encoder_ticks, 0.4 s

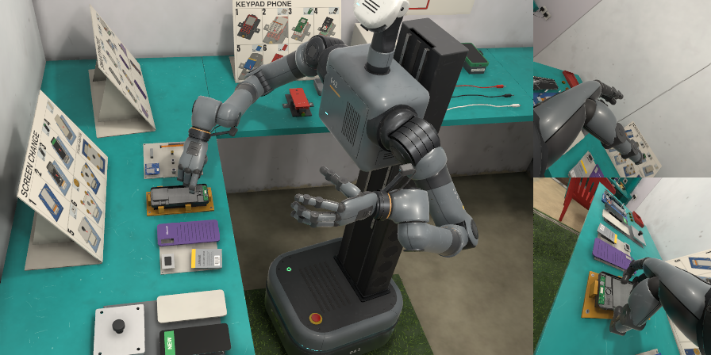R joints 21 45 -33 123 47 -65 0, 529 -97 50, 11 1 -99, 60 79 7, 27, tips 17 17 108, 27 77 109, 6 44 74, -13 40 66. L joints -28 26 49 139 -82 44 -123, 392 318 380, 60 -79 10, -80 -60 -1, 96, tips 17 13 122, 29 -106 124, 6 -107 125, -18 -107 121. Torso joints 593. Base. Camera 855 1019 1164, -33 -66 -68, -92 39 7
2285,2561,1677,3446,2586,1303,2048,27,17,17,108,27,77,109,6,44,74,-13,40,66,1732,2338,2606,3635,1116,2544,653,96,17,13,122,29,-106,124,6,-107,125,-18,-107,121,593,0,0,2048

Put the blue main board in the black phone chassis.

2170,2537,1717,3477,2368,1396,2168,28,17,16,108,27,77,109,6,44,75,-13,40,67,1732,2338,2606,3635,1115,2543,653,96,17,13,122,29,-106,124,6,-107,125,-18,-107,121,594,0,0,2048
